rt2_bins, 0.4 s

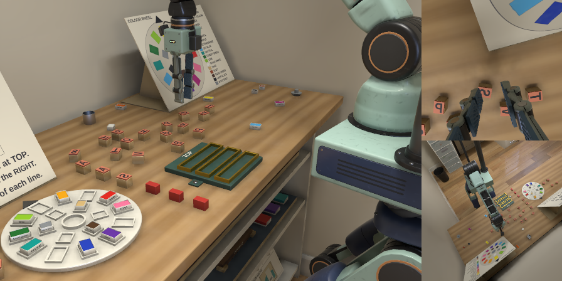R 595 4 74, 0 0 -100, 19 -98 0, 33. Base. Camera -228 817 435, 61 -69 -40, -75 -66 0

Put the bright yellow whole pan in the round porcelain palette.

0 151 56 127 128 128 147 194 128 128 128
